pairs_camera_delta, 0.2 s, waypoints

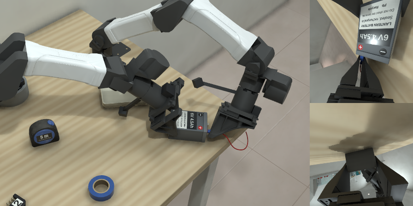R 53 54 1189, 75 49 45, 10 -75 65, 71. L 152 81 1167, -36 92 17, 12 -13 98, 9. Camera 921, 6 -69 -72

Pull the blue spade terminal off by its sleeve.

R: rotation rx=-0.1 ry=-0.1 rz=-0.1 grip=-4 | L: position x=+0 y=+0 z=+1 rotation rx=-0.2 ry=-4.2 rz=-4.6 grip=-5
